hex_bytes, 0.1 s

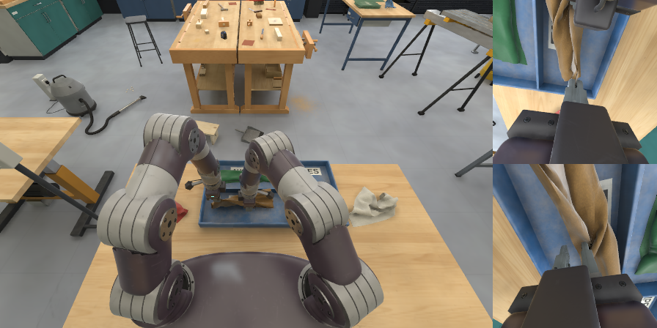R 12 824 395, 0 100 1, 0 -1 100, 26. L -126 748 393, 0 100 -1, 0 -1 -100, 2. Base. Head 0 52. Camera 1675, 0 79 61, 100 0 0

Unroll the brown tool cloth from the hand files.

8047FB81A800800800B99800800800800800800FFF800800800800800
